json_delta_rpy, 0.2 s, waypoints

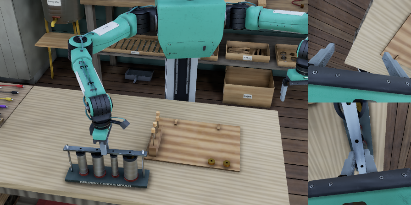R 738 -417 933, 1 0 -100, 98 -19 1, 22. L 623 356 1048, 0 0 -100, 0 -100 0, 110. Camera 1808 -307 1923, -81 6 -59, 8 100 -1

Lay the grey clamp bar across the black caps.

{"right": {"position": {"x": 0.0, "y": 0.0, "z": -6.3}, "rotation": {"roll": 0.0, "pitch": 0.0, "yaw": 0.1}, "grip": 0.00}, "left": {"position": {"x": -0.1, "y": 0.0, "z": 0.0}, "rotation": {"roll": 0.0, "pitch": 0.0, "yaw": -0.1}}}
